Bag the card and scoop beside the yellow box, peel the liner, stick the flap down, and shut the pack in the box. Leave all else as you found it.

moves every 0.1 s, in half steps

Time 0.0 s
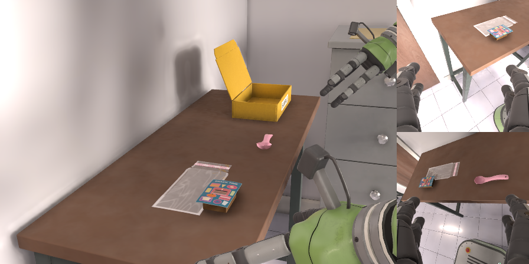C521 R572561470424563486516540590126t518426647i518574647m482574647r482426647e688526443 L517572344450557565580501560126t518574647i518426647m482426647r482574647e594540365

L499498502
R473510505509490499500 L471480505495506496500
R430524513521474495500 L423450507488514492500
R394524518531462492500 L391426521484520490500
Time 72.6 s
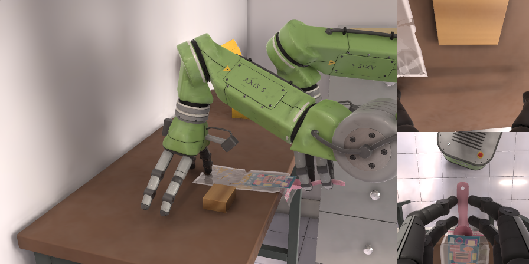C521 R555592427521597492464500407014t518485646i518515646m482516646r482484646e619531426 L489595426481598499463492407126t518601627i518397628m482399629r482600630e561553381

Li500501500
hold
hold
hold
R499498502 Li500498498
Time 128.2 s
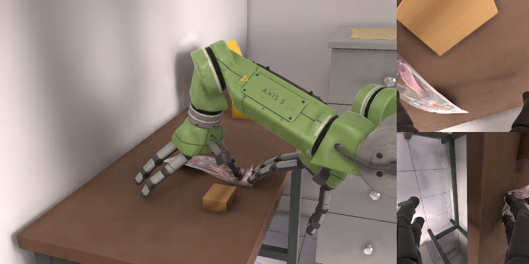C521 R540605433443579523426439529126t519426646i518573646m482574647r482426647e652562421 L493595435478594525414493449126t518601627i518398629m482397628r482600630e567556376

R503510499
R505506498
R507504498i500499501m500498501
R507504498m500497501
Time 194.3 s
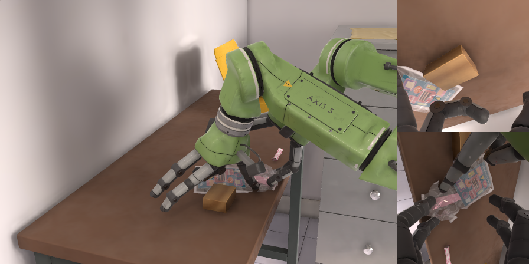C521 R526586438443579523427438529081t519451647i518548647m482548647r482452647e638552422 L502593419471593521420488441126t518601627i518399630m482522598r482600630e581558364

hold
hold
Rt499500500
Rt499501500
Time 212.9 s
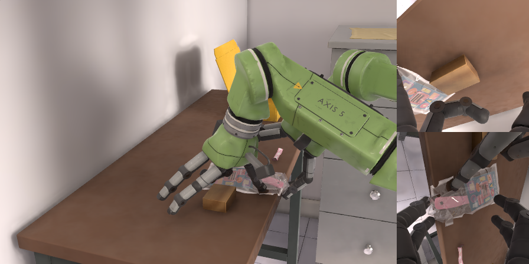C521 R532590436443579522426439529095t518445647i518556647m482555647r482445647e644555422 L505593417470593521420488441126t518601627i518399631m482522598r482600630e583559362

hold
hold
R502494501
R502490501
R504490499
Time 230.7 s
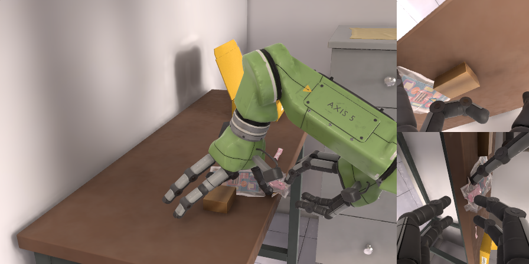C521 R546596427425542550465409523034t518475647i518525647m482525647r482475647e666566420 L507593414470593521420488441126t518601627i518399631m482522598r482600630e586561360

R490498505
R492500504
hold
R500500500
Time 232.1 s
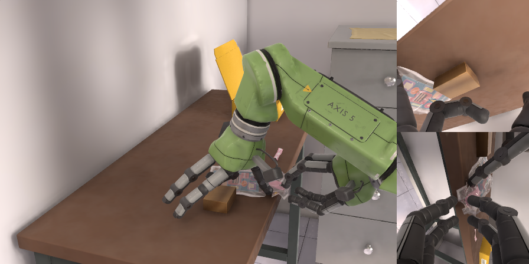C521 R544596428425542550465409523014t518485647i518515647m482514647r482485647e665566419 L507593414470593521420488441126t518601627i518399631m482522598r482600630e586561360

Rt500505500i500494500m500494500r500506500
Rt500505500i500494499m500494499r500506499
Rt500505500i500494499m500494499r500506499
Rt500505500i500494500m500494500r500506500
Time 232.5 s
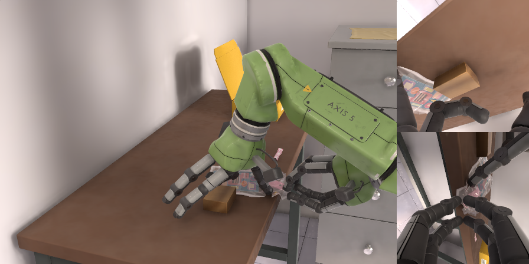C521 R544596428425542550465409523000t518492647i518508647m482507647r482493647e665566419 L507593414470593521420488441126t518601627i518399631m482522598r482600630e586561360

Rt500505500i500495500m500495500
Rt500505500i500494500m500494500r500506500
Rt500506500i500494499m500494499r500507499
Rt500505498i500492497m500492497r500508497
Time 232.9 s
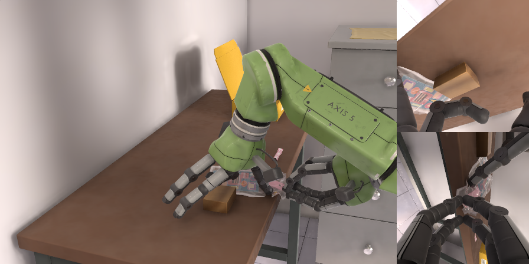C521 R544596428425542550465409523000t518494648i518506649m482506649r482494649e665566419 L507593414470593521420488441126t518601627i518399631m482522598r482600630e586561360

Rt500511495i500483492m500483492r500517492
Rt500518491i500474486m500474486r500526486
R503498499t500521489i500470482m500469482r500530482
R508498496
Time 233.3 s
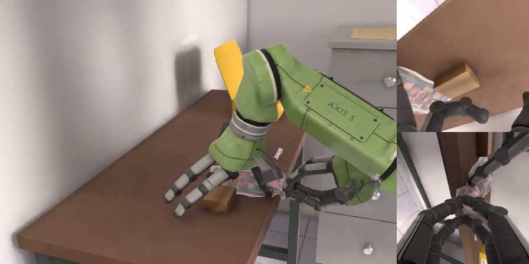C521 R544596428425542550465409523000t518496648i518506648m482505649r482495648e665566419 L507593414470593521420488441126t518601627i518399631m482522598r482600630e586561360

R510496495m500470482
R510496495
hold
hold
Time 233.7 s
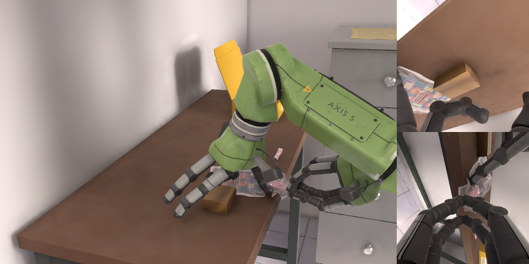C521 R546595427425542550465409523000t518496648i518506648m482505648r482495648e666566420 L507593414470593521420488441126t518601627i518399631m482522598r482600630e586561360

hold
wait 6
R505498498
R508498496
R508498496
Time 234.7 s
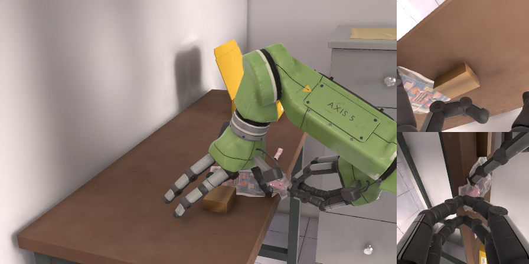C521 R546595426425542550465409523000t518496648i518506648m482505648r482495648e666566420 L507593414470593521420488441126t518601627i518399631m482522598r482600630e586561360

R508498496
R508498496
R508498496t500499499i500499498m500500498r500500498
hold
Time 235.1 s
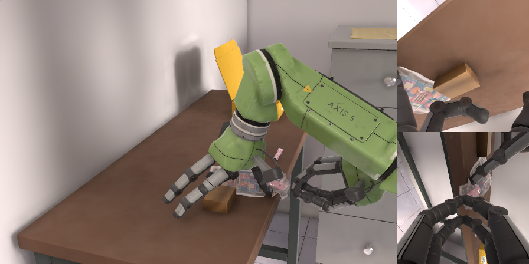C521 R548595426425542550465409523000t518495648i518506648m482505648r482495648e667566420 L507593414470593521420488441126t518601627i518399631m482522598r482600630e586561360

Ri500500498m500500498r500500498
Rt500503498i500496498m500496498r500504498
Rt500504498i500493497m500493497r500507497
R503500499m500494497r500506497
Rt500498499i500499498m500500498r500500498
R503502499t500488500i500510500m500511500r500489500
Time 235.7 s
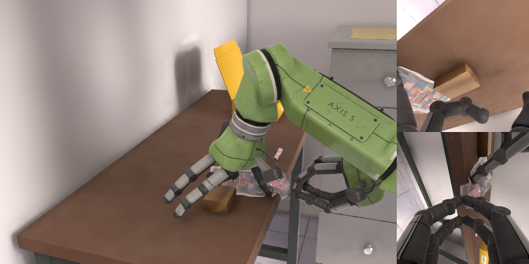C521 R548595426425542550465409523000t518493646i518507646m482507646r482493646e667566420 L507593414470593521420488441126t518601627i518399631m482522598r482600630e586561360

R501502496t500483500i500517500m500517500r500483500
R501504496t500485501i500516501m500516501r500484501
Rt500492500i500510500m500510500
R501502498m500504500r500496500
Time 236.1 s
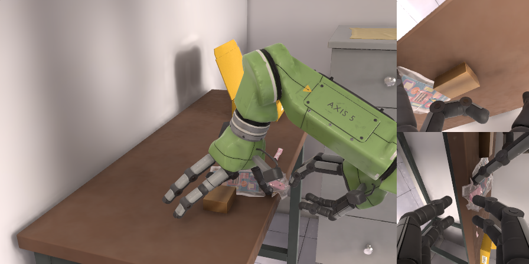C521 R548596425425542550465409523031t518476647i518523647m482523647r482477647e667566420 L507593414470593521420488441126t518601627i518399631m482522598r482600630e586561360

R499502497
R496502499
R494500500t500501500i500499500m500499500r500501500
R493500502
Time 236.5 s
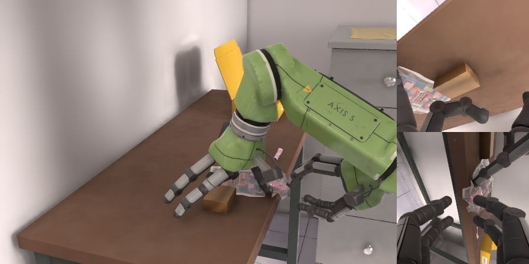C521 R547596425425542550465409523031t518476647i518523647m482523647r482477647e666566420 L507593414470593521420488441126t518601627i518399631m482522598r482600630e586561360

R490500503
R490500505
R490498505
R490498505
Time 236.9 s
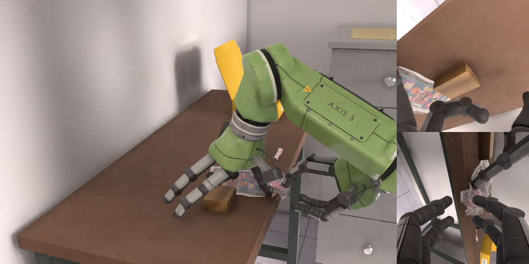C521 R544596426425542550465409523030t518477647i518523647m482523647r482477647e665566419 L507593414470593521420488441126t518601627i518399631m482522598r482600630e586561360

R488498504
R490498505
R495498502
hold
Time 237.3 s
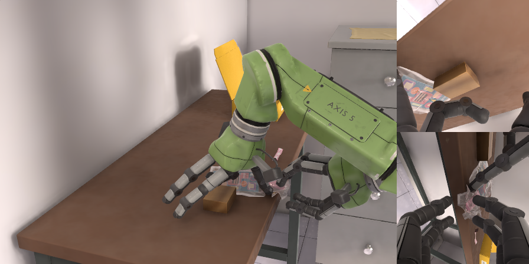C521 R542596427425542550465409523030t518477647i518523647m482523647r482477647e663566419 L507593414470593521420488441126t518601627i518399631m482522598r482600630e586561360

hold
Rt500503500i500497500m500497500r500503500
Rt500505500i500495500m500495500r500505500
Rt500505500i500495500m500495500r500505500
Rt500505500i500495500m500495500r500505500
Rt500505500i500495500m500495500r500505500
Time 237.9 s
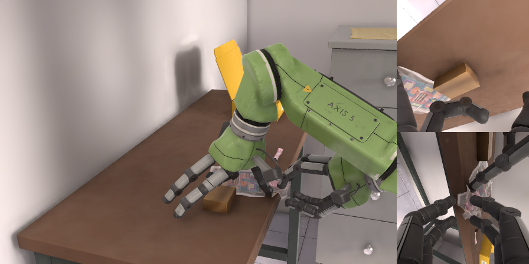C521 R542596427425542550465409523020t518482647i518518647m482518647r482482647e663566419 L507593414470593521420488441126t518601627i518399631m482522598r482600630e586561360

Rt500505500i500495500m500495500r500505500
Rt500505500i500495500m500495500r500505500
Rt500505500i500495500m500495500r500505500
Rt500505500i500495500m500495500r500505500
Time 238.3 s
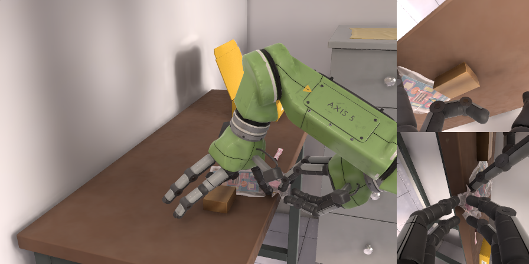C521 R542596427425542550465409523007t518489647i518512647m482512647r482488647e663566419 L507593414470593521420488441126t518601627i518399631m482522598r482600630e586561360

Rt500505500i500495500m500494500r500505500
Rt500505500i500495500m500494500r500505500
Rt500505500i500494500m500494500r500505500
Rt500505500i500494500m500494500r500506500
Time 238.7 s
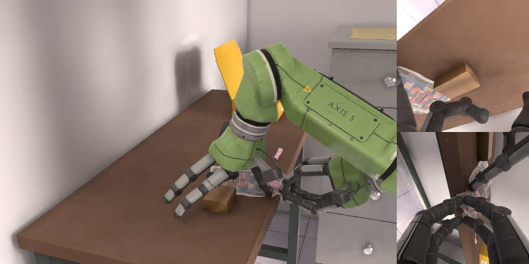C521 R542596427425542550465409523000t518495647i518507647m482507647r482493647e663566419 L507593414470593521420488441126t518601627i518399631m482522598r482600630e586561360

Rt500505499i500493499m500493499r500507499
Rt500504498i500493497m500493497r500507497
Rt500512494i500482491m500483491r500517491
Rt500518490i500474485m500474485r500525485
Rt500520489i500471483m500472483r500528483
Rr500527484
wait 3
L501500498
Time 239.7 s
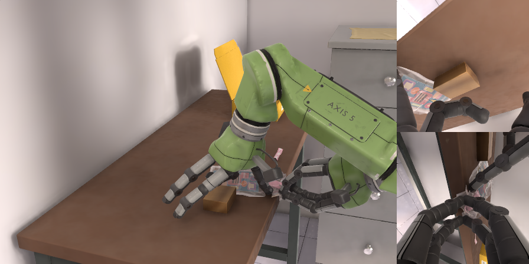C521 R542596427425542550465409523000t518497647i518506648m482505647r482495647e663566419 L507593414470593521420488441126t518601627i518399631m482522598r482600630e586561360

L501496498
L503492499
L503490499
L499484497
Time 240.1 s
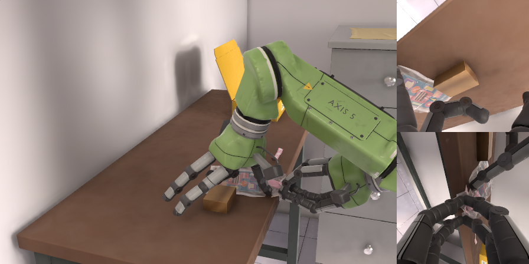C521 R542596427425542550465409523000t518497647i518506648m482505647r482495647e663566419 L507592413470593520420487441126t518601627i518401633m482522598r482600630e586561360

L497478497499500502500
R502494501 L492472493
R504488501 L488468487
R505484504 L478466473
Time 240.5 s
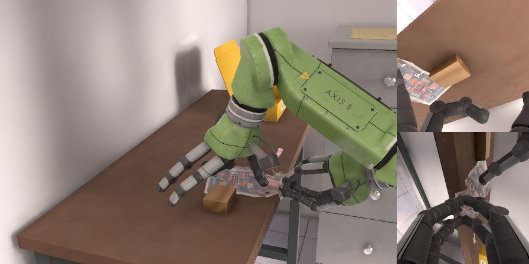C521 R542595427425542550465409523000t518497647i518506648m482505647r482495647e663566419 L505586411469593520420486441126t518601627i518401633m482522598r482600630e584559361

R504484506497498497500 L471468462
R503478510491496488500 L462472451
R500470513488494481500 L460474446
R499468515485492476500 L459478443
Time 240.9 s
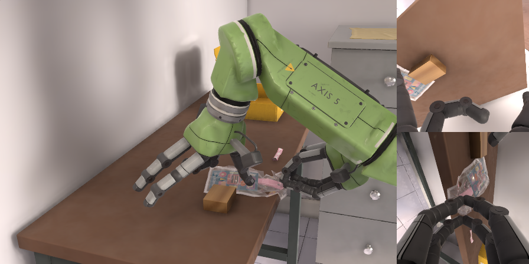C521 R543590429428552545455415528000t518497647i518506648m482505647r482495647e663564419 L497581401470593520420486441126t518601627i518401633m482522598r482600630e580556360

R499470515485492476500 L461478448
R500480511491494484500 L476486466
Rt500500499i500497498m500499499r500501499 L492492487
R504498501t500499499i500498498m500500499
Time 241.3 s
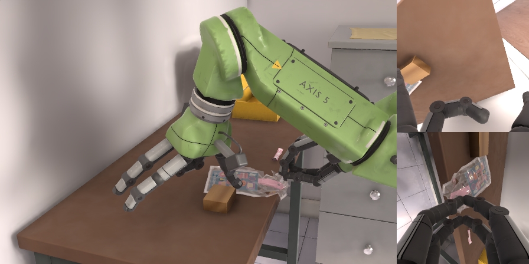C521 R542588430432562539446421530000t518495647i518507648m482506648r482494647e661560420 L492578395469593520420486441126t518601627i518402633m482522598r482600630e576554358

hold
Rt500503498i500494497m500495497r500506497
Rt500504498i500492497m500493497r500507497
R501498498496496494500
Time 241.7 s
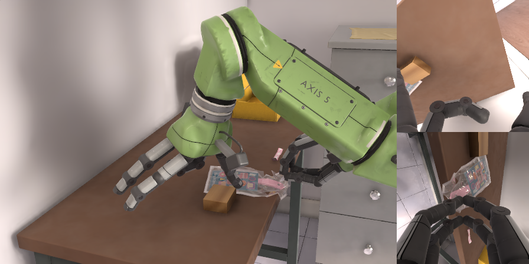C521 R543588430432562539446421530000t518494646i518507647m482506647r482494647e660560420 L492578395469593520420486441126t518601627i518402633m482522598r482600630e576554358

R502492494491488482500i500493497
R503488492488482473500
R503488492485480469500
R502488494487484476500i500494497m500494497
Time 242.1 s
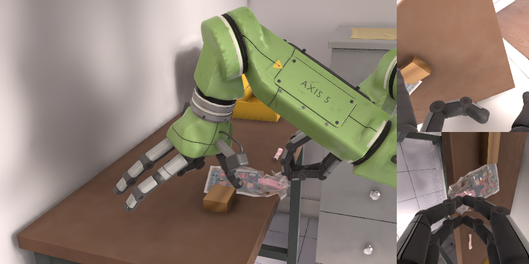C521 R543586429441576525429436529000t518494646i518506647m482506647r482494647e656556420 L492578395469593520420486441126t518601627i518402633m482522598r482600630e576554358

Rr500506497
Rt500503498
hold
Rm500495498r500505498
Ri500495498
hold
R502502501t500503499
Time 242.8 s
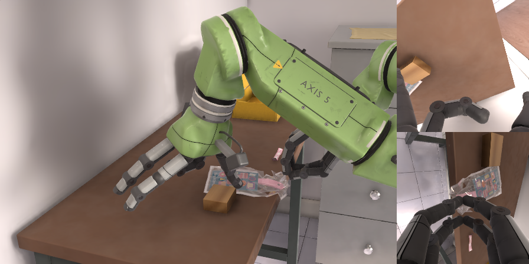C521 R543586428442578523427438529000t518494646i518506647m482506647r482494647e654555420 L492578395469593520420486441126t518601627i518402633m482522598r482600630e576554358

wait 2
Rr500504498
hold
Rt500501499i500496498m500497498r500503498
Rt500488504i500513504m500513504r500487504
Rt500454507i500539507m500539507r500455507
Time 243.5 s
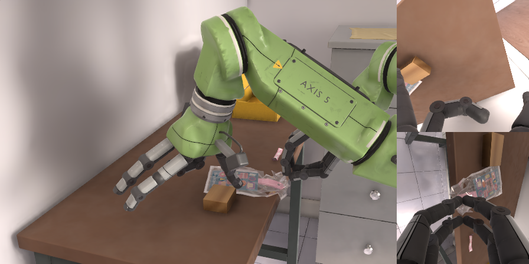C521 R543586428442578523427438529000t518491647i518508647m482508647r482492647e654555420 L492578395469593520420486441126t518601627i518402633m482522598r482600630e576554358

Rt500441502i500559502m500559502r500434500
Rt500450497i500553497r500447496
R503498499501500498500t500473494i500535493m500536493r500469493
Rt500487496i500517495
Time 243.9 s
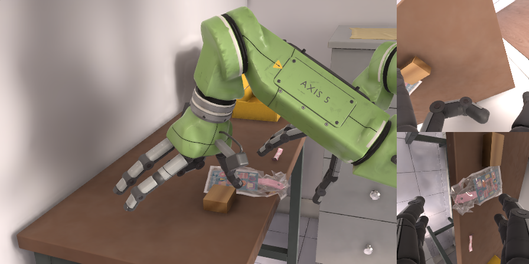C521 R543586428443579523427438529123t518430649i518568650m482566650r482429649e654555420 L492578395469593520420486441126t518601627i518402633m482522598r482600630e576554358

R502498501500500500500t500494497m500509497r500496498
Ri500502499
R502500501
R494508500t500501500
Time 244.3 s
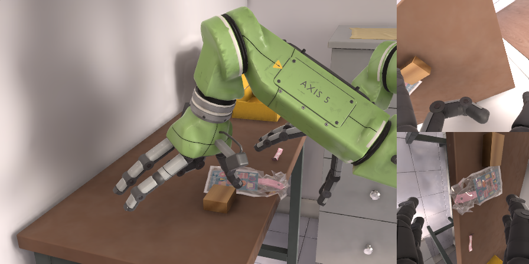C521 R543586428443579523427438529126t518424646i518575647m482575647r482425647e653555420 L492578395469593520420486441126t518601627i518402633m482522598r482600630e576554358

R483514500t500502501m500499500r500501500
R478516501
R480514503i500499499 L503498503500498500500
R481510506 L517500517500492500500
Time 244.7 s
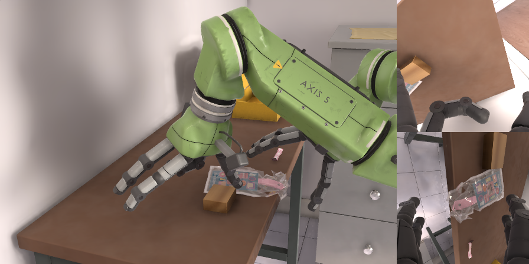C521 R539589429443579523427439529126t518426647i518574647m482573647r482426647e650555420 L492578395469593520420486441126t518601627i518402633m482522598r482600630e576554358

R480504508 L532502530500484500500
R482502509i500501500 L540502537498480499500
R483500507 L541500540498478499500
R490500505 L539502539498478499500
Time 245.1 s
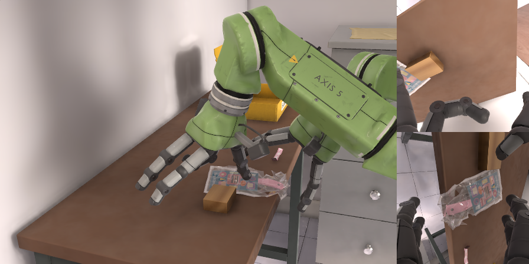C521 R534590430443579523427438529126t518426647i518574646m482573647r482426647e646555420 L499579402467593515429486431126t518601627i518402633m482522598r482600630e581555360

L537506539499480497500
L530508534501486498500
L523512530
L518516528500498500500
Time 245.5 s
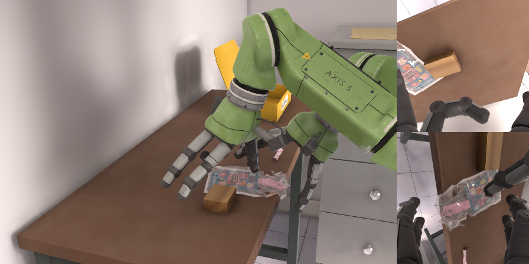C521 R534590431443579523427438529126t518426647i518574647m482573647r482426647e645555420 L505581409467594511437486424126t518601627i518402633m482522598r482600630e583555363

L516518527
L514518526
L515518524
L510510514
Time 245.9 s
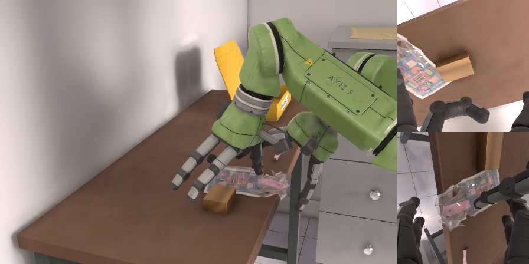C521 R534590431443579523427438529126t518426647i518574647m482573647r482426647e645555420 L508585415467594510437486424126t518601627i518402633m482522598r482600630e585556364

L506502506
hold
hold
L504506501
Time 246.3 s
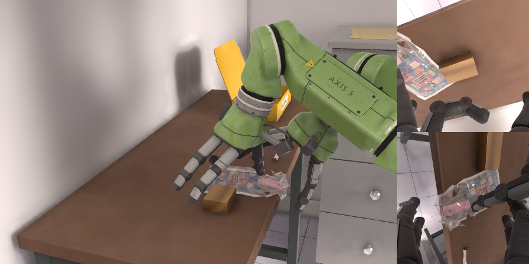C521 R534590431443579523427438529126t518426647i518574647m482573647r482426647e645555420 L508586416467594511437486424126t518601627i518402633m482522598r482600630e585556364

L507514505
L507514505
L506510502
L504508501
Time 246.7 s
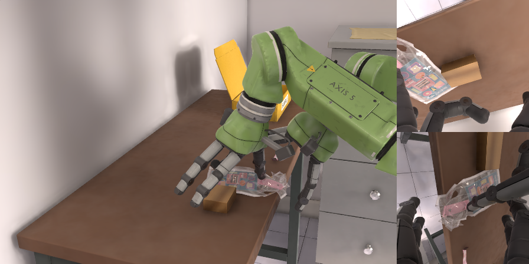C521 R534590431443579523427438529126t518426647i518574647m482573647r482426647e645555420 L509588416467594511437486424126t518601627i518401633m482522598r482600630e586557364

L502508501
L502508501
L503508499
hold
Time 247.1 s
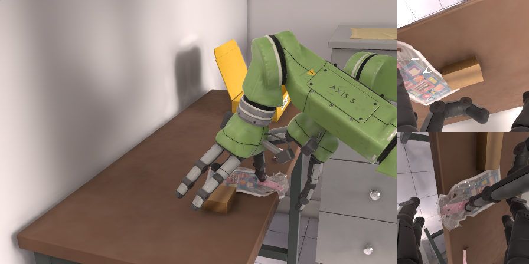C521 R534590431443579523427438529126t518426647i518574647m482573647r482426647e645555420 L509590417467594511437487424126t518601627i518401632m482522598r482600630e586558364

hold
hold
R493500502
R485498505
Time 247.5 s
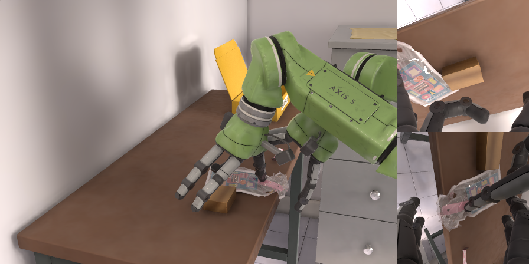C521 R533591431443579523427438529126t518426647i518574647m482573647r482426647e645555420 L509590417467594511437487424126t518601627i518400632m482522598r482600630e586558364

R480496508
R482496509
R485496505
R490494505
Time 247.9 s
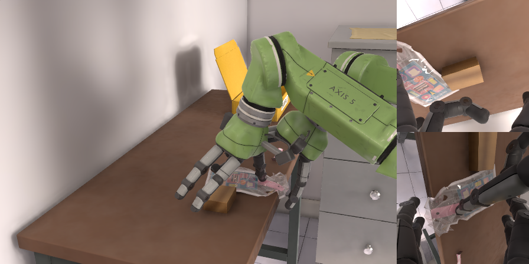C521 R529590432443579523427438529126t518426647i518574647m482573647r482426647e641554420 L509590417467594511437487424126t518601627i518400632m482522598r482600630e586558364

R495490502
R500486500
R502484501
R502486501
